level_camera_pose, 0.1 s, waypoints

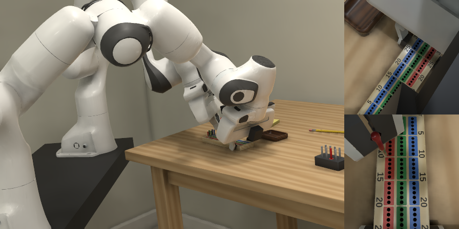R 155 485 1662, -25 90 35, 80 -1 60, 55. L 91 435 1719, 32 94 -10, -31 0 -95, 3. Camera 501, -3 22 98, 99 11 0
R539621666475590535580499560055 L523609680532594490469500405003

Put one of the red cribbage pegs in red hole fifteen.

R538624665474590535580500560045 L524610678532594490469500405000
